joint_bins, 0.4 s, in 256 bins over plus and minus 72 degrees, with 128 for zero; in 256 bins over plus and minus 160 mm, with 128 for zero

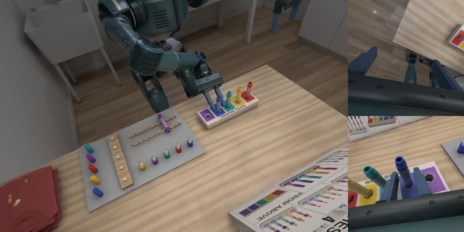R joints 91 12 -125 115 -152 100 -45, 473 -89 69, 83 -27 -48, -31 -95 0, 31. L joints 104 54 -88 98 -80 102 -135, 463 278 243, 0 0 -100, 0 -100 0, 110. Torso joints 363. Base. Camera 829 -492 640, -57 32 -75, 62 77 -14

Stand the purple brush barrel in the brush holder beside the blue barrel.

133 124 129 138 138 133 135 73 128 128 127 128 128 127 128 255 130 128 128 128
